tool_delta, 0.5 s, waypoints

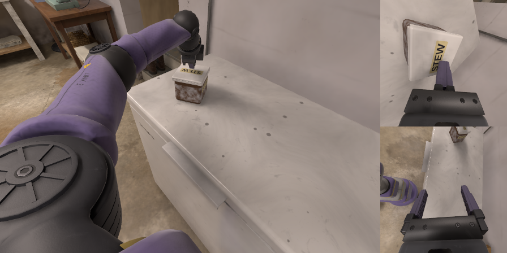R 219 115 63, -37 65 66, 55 -42 72, 68. L 5 298 559, 9 84 54, 12 -54 83, 0. Camera 431, 0 74 68, 100 0 0

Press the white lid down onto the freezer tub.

R501499499500500500500 L501492517501501501500
